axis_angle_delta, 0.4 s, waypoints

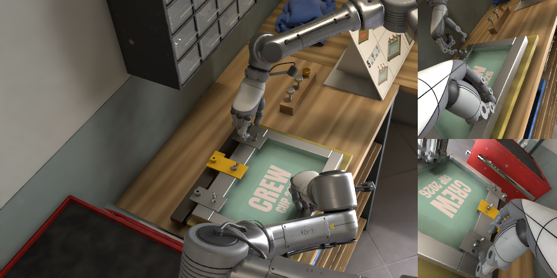R 663 -246 897, 0 0 -100, 13 99 0, 21, tips 15 24 122, 17 77 123, 6 47 80, -11 44 71. L 436 -85 877, 1 -1 -100, -74 67 -1, 0, tips 18 -45 132, 24 -56 133, 6 -58 134, -11 -61 131. Base. Camera 222 631 1926, 38 -57 -73, -88 -45 -11

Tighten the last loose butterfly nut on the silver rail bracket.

right position: -0.4 0.4 -1.1; rotation: 0.05 0.06 1.00 3.9; gripper: 2.1; thumb: 0.0 0.1 -0.1; index: 0.0 0.0 0.0; middle: 0.0 0.0 0.0; ring: 0.0 0.0 0.0
left position: 0.0 0.2 -1.0; rotation: 0.67 0.63 0.39 0.6; thumb: 0.0 -1.1 -0.4; index: -0.1 0.5 -0.2; middle: 0.0 0.1 0.0; ring: 0.0 -0.1 0.0
base: 0.0 0.0 0.0
